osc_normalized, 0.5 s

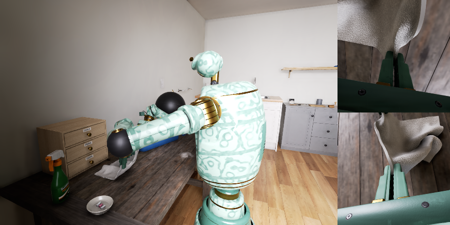R 506 24 160, 0 67 -74, 100 7 6, 3. L 487 229 89, 12 -3 -99, -99 6 -12, 5. Base. Camera -95 922 539, 42 -89 -19, -91 -42 0

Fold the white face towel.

[0.061, -0.159, 0.285, -0.116, -0.160, -0.118, 0.92, 0.138, -0.089, 0.441, -0.020, -0.071, 0.032, 0.91, 0.000, 0.000, 0.000]
